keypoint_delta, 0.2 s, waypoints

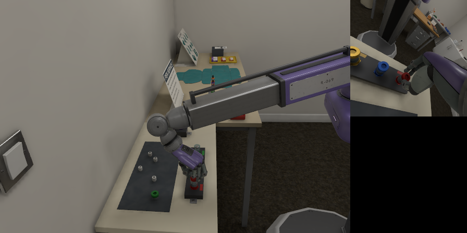R 29 606 718, 0 100 0, 95 0 -31, 20, tips 15 30 121, 24 65 123, 6 65 123, -8 31 75, -17 31 67. Base. Camera 671, -3 46 89, 100 6 0

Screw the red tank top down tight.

R500501501516500496486499502t502514496i499491498m500493497r500499496l501499496 B500500500
